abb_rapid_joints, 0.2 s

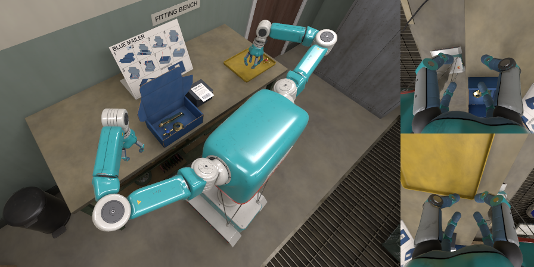R joints 84 111 -79 117 111 -82 -115, 346 -471 952, 1 8 -100, -75 66 4, 40, tips 0 -27 124, 27 0 123, 0 27 123, -27 0 123. L joints 93 97 -68 120 -67 97 83, 360 379 1019, 1 1 -100, 80 60 1, 68, tips 0 41 123, 40 0 123, 0 -40 123, -40 0 123. Torso joints 354. Base. Camera -107 496 1820, 33 -40 -85, -73 -69 3
T_ROB_R: MoveAbsJ [84.1,111.1,-78.6,116.5,111.0,-82.4,-115.5], vmax, fine, tool0;
T_ROB_R: g_MoveTo 40.5;
T_ROB_R: Set_thumb [0.0,-27.3,123.6];
T_ROB_R: Set_index [26.7,0.0,123.0];
T_ROB_R: Set_middle [0.0,26.6,123.4];
T_ROB_R: Set_ring [-26.9,0.0,123.4];
T_ROB_L: MoveAbsJ [92.8,97.5,-67.8,120.2,-67.0,96.7,82.7], vmax, fine, tool0;
T_ROB_L: g_MoveTo 68.0;
T_ROB_L: Set_thumb [0.0,40.9,123.3];
T_ROB_L: Set_index [40.5,0.0,123.2];
T_ROB_L: Set_middle [0.0,-40.5,122.9];
T_ROB_L: Set_ring [-40.5,0.0,122.9];
Set_torso [354.1];
Set_base [0.0,0.0,0.0];

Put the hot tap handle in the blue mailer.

T_ROB_R: MoveAbsJ [81.4,113.4,-79.5,109.5,110.0,-82.5,-127.3], vmax, fine, tool0;
T_ROB_R: g_MoveTo 40.3;
T_ROB_R: Set_thumb [0.0,-27.8,123.8];
T_ROB_R: Set_index [27.7,0.0,123.5];
T_ROB_R: Set_middle [0.0,27.4,123.3];
T_ROB_R: Set_ring [-27.7,0.0,123.3];
T_ROB_L: g_MoveTo 68.7;
T_ROB_L: Set_thumb [0.0,41.1,123.3];
T_ROB_L: Set_index [41.1,0.0,123.6];
T_ROB_L: Set_middle [0.0,-41.1,122.9];
T_ROB_L: Set_ring [-41.1,0.0,122.9];
